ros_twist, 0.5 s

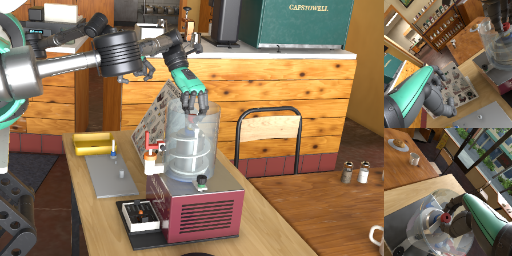R 561 -35 340, 1 -1 -100, 41 -91 1, 27, tips 16 26 124, 24 67 125, 6 68 125, -11 43 56, -22 41 51. L 454 223 359, 13 -1 -99, -99 0 -13, 30, tips 16 -16 107, 16 -78 107, 6 -43 75, -10 -40 66, -21 -39 60. Base. Camera 118 -1238 790, 32 88 -36, 95 -32 8

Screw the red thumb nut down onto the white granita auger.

right_twist: {linear: {x: -0.001, y: 0.001, z: -0.002}, angular: {x: 0.00, y: 0.02, z: 2.06}}
right_gripper: {position: 0.034}
right_thumb: {thumb_x: 0.000, thumb_y: -0.005, thumb_z: 0.000}
right_index: {index_x: 0.000, index_y: 0.004, index_z: 0.000}
right_middle: {middle_x: 0.002, middle_y: 0.002, middle_z: 0.000}
right_ring: {ring_x: 0.001, ring_y: -0.004, ring_z: 0.012}
right_little: {little_x: 0.000, little_y: -0.003, little_z: 0.010}
left_twist: {linear: {x: 0.000, y: 0.000, z: 0.000}, angular: {x: 0.00, y: 0.00, z: 0.00}}
left_gripper: {position: 0.030}
left_thumb: {thumb_x: 0.000, thumb_y: 0.000, thumb_z: 0.000}
left_index: {index_x: 0.000, index_y: 0.000, index_z: 0.000}
left_middle: {middle_x: 0.000, middle_y: 0.000, middle_z: 0.000}
left_ring: {ring_x: 0.000, ring_y: 0.000, ring_z: 0.000}
left_little: {little_x: 0.000, little_y: 0.000, little_z: 0.000}
cmd_vel: {linear: {x: 0.000, y: 0.000}, angular: {z: 0.000}}
